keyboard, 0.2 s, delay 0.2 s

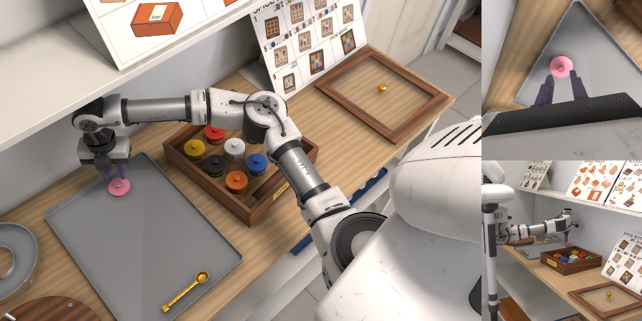R -309 896 589, 0 100 -1, 100 1 3, 32. Base. Camera 967, 1 82 58, 100 -1 0

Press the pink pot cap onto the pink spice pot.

-
